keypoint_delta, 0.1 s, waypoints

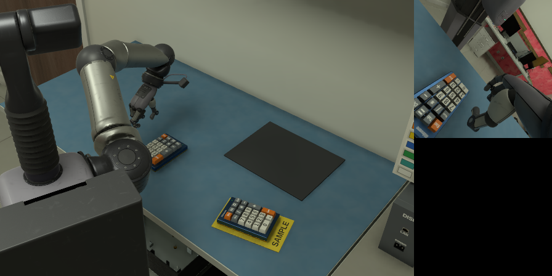R -172 884 1174, 0 100 0, -64 0 -76, 26, tips 14 12 91, 13 66 91, 5 36 62, -8 34 56. Base. Camera 1787, 1 62 78, 100 -1 0

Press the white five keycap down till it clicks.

done
